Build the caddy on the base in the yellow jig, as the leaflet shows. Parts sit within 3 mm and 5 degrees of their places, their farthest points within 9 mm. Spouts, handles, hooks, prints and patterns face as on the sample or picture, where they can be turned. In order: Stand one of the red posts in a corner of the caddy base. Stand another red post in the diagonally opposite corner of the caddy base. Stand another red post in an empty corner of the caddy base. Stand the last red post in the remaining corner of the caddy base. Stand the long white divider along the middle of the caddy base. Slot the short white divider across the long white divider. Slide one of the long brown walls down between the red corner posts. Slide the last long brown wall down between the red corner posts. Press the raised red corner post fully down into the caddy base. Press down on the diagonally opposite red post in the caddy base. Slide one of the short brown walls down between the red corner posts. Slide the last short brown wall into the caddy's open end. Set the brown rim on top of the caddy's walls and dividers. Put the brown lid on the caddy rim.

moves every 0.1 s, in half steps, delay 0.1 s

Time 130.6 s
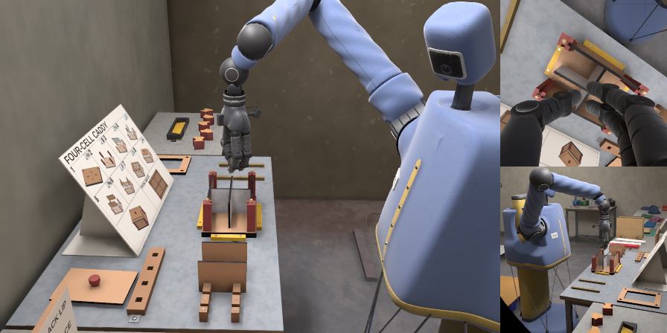C524 R492623529499600500541500409005t500485676i515513678m485514678e550511618

R555512573501558498500e552530574
R545522557501548498500e539532560
R532530539501532498500e521530542
R515532519501516498500e503524521
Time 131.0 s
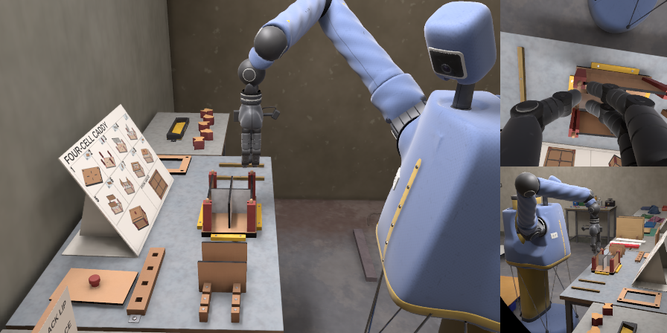C524 R503627543499600499504499400005t500485676i515513678m485514678e561517633

R506530505501506498500
R504524497
R502516496
R502514496
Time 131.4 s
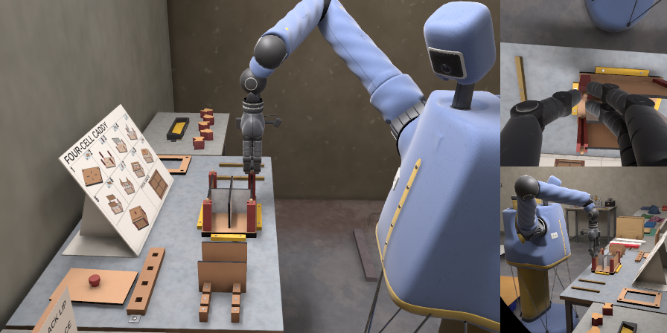C524 R504633545500600500499500400005t500485676i515513678m485514678e561521636

R503514495
R503518495
R502522496i500503502m500503502
Ri500504503
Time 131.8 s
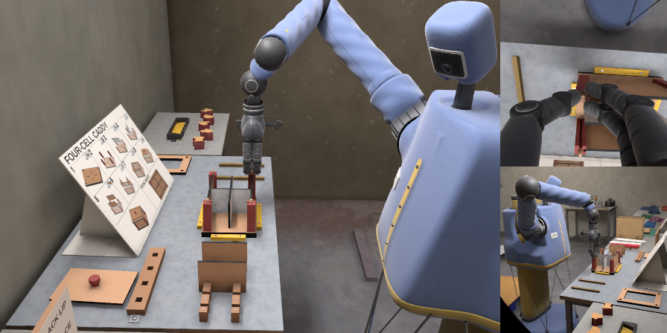C524 R504634544500600499499499400003t500484676i515510676m485511676e560522636

Rt500502499i500503502m500503502
R502520501t500505498i500501501m500501501
hold
hold
R504512502
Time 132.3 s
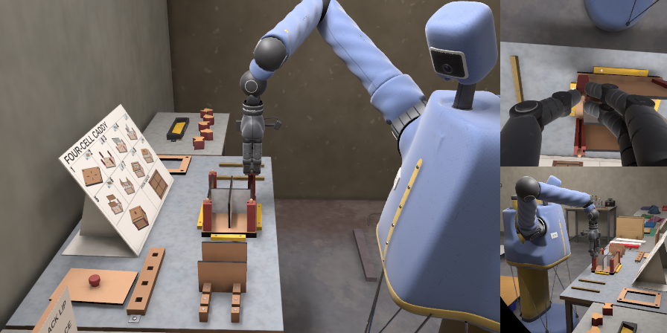C524 R504635544500600499499499400003t500485676i515510675m485511675e559522636

R504504504
R504496506
R503482504m500500501
R504452497e520474492
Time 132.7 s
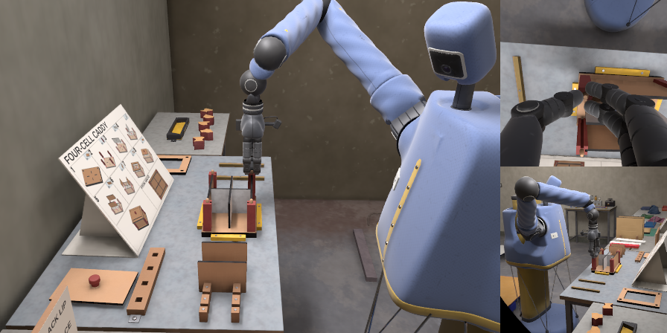C524 R504634545500600499499499400001t500488675i515512677m485512677e560522636

R501428485i500499500m500499500e524460483
R497436449t500499500i500501500m500501500
R490464414t500495501i500503501m500503501
R486492394t500493502i500506501m500505501e436474427
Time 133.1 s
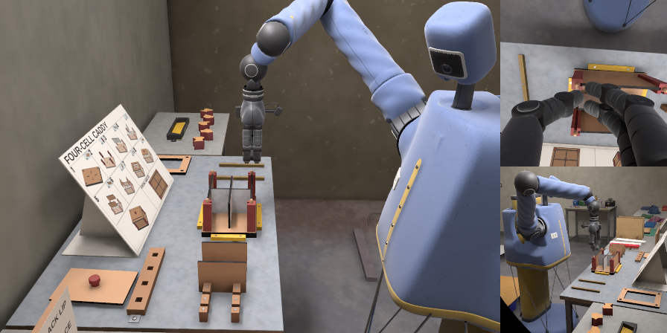C524 R503622538500600500499500400000t500489675i515511677m485512677e562515632

R486508390i500505501m500505501e431480423
R487514388e430490422
R489516389e430498422
R489516389e431500418
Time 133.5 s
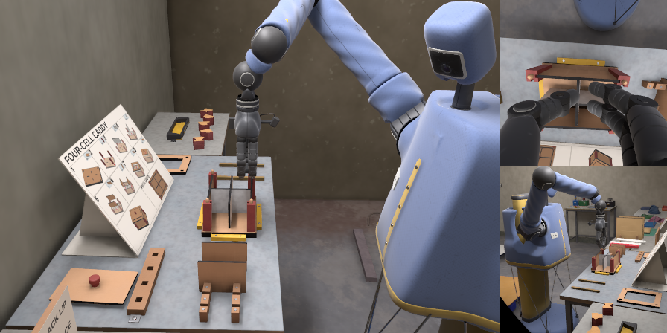C524 R500624515500600501499501400012t500482676i515517678m485517678e548510614

R487516388e437502417
R487516388e438506415
R486516390e441508412
R486514390e447508410
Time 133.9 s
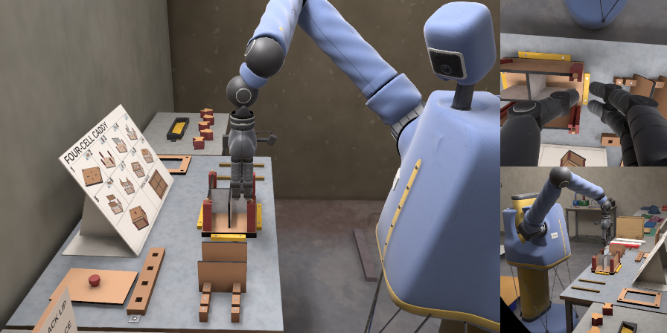C524 R497628492500600501499501400012t500482676i515517678m485517678e534509594

R489516389e449512409
R488516391e453512407
R487516397e459514412
R490510419
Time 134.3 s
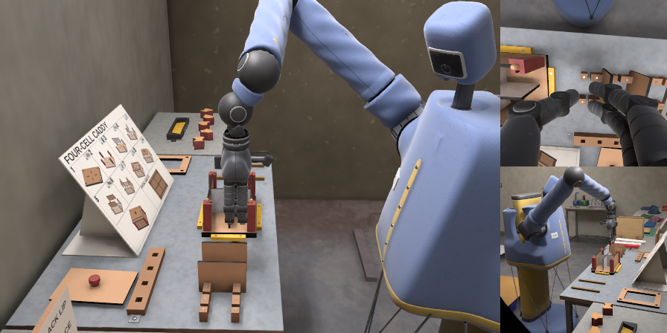C524 R494632469500600501499501400012t500482676i515517678m485517678e523510572

R495506444
R500502473
hold
hold
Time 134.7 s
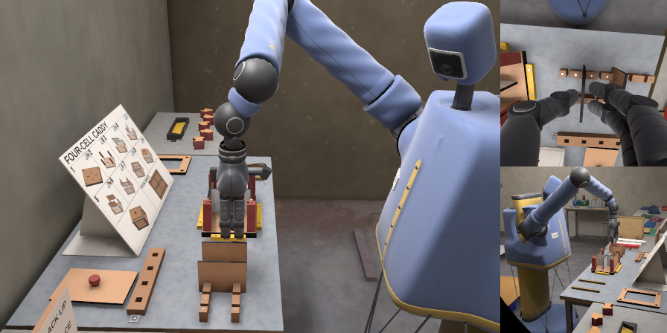C524 R493633458500600500499500400012t500482676i515517678m485517678e519511561

hold
hold
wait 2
R499500497
hold
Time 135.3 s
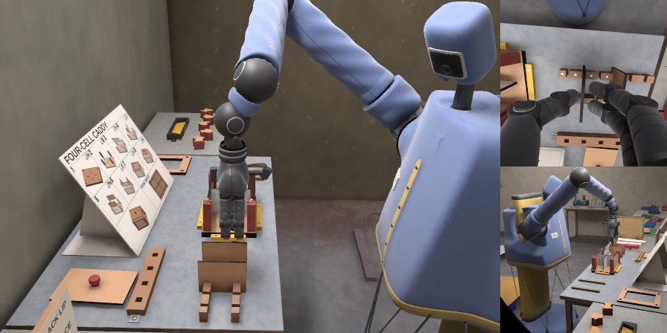C524 R493633459500600500499500400012t500482676i515517678m485517678e519512561

R501498498
hold
hold
R501512498
R500526500
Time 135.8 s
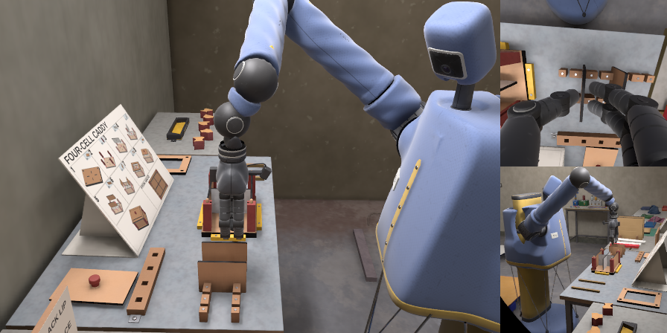C524 R493633459500600500499500400012t500482676i515517678m485517678e519512562

R502534501
R503532499
R503528499e489514495
R501524498t500504500i500497500m500496500
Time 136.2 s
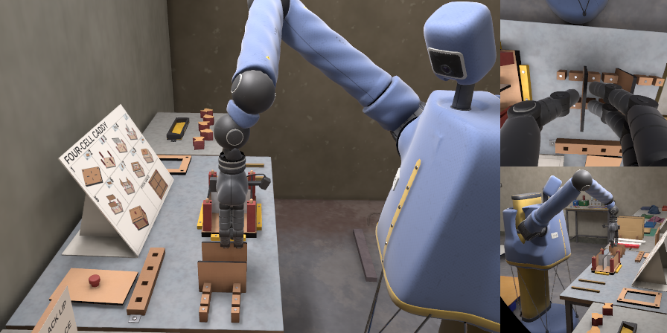C524 R493641459500600500499500400012t500482676i515517678m485517678e515516561

R502516496t500505500i500496500m500495500
R503512499t500505500i500496500
Rt500505500i500496500m500495500
Rt500502500i500496500m500495500
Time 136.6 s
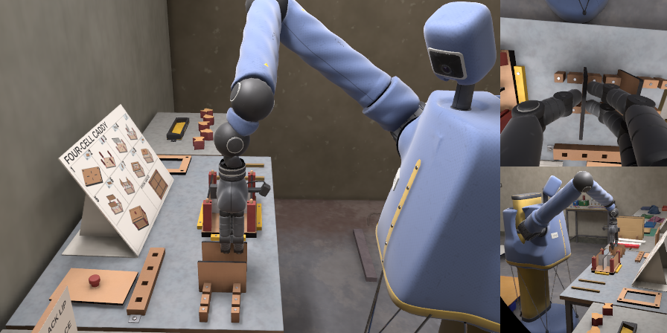C524 R493644459500600500499500400004t500486677i515513678m485513678e514517561

Ri500499500m500499500
Rt500510495i500493497m500493496
Rt500520490i500486494m500486493
Rt500526485i500481490m500480490
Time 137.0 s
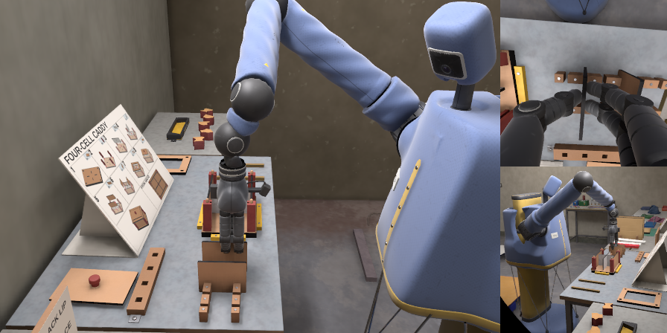C524 R493644459500600500499500400001t500488676i515512678m485512678e514517561

R501496498t500525486
R501482498i500481491m500480491
R503462499t500524487
R503434504
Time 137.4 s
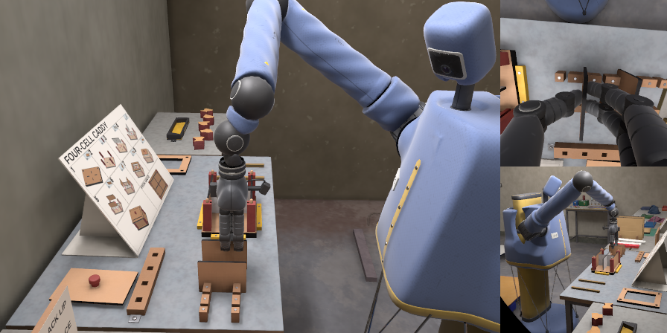C524 R493642459500600500499500400000t500489676i515511677m485511677e514517561

R502410510e540454518
R502400523e550450530
R502404537e550456543
R502420557500500500500e550468561
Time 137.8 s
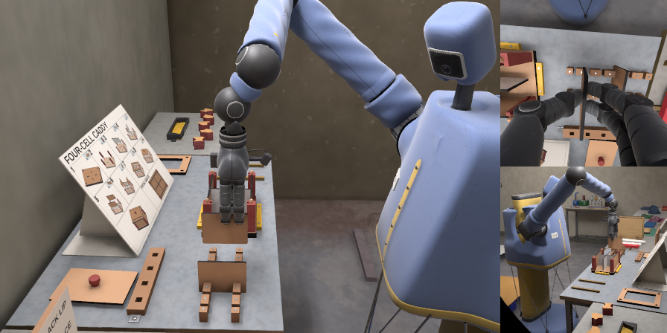C524 R493624463500600500499500400000t500489676i515511677m485511678e523508566

R501436574498500499500e549476576
R502460589498500499500e543490587
R502478598498500499500e541500592
R503492600e541508592
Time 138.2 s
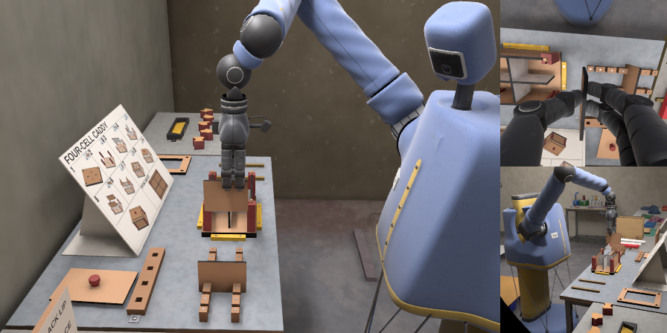C524 R493612480500600497499497400000t500489676i515511677m485511678e533503582

R502498593500500500500e537514586
R502504566500500500500e525514562
R502510537500500500500
R503508513
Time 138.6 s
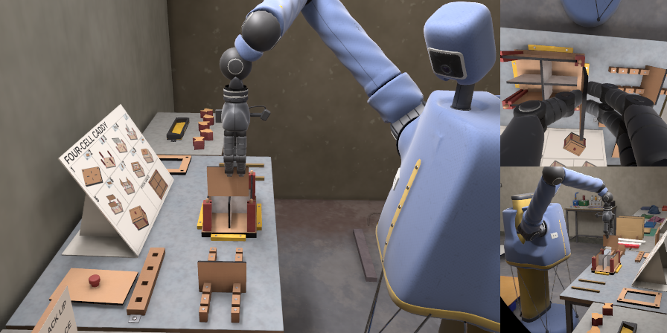C524 R493613498500600496499496400000t500489676i515511677m485511678e541505599

R502504501
hold
R503498499
hold
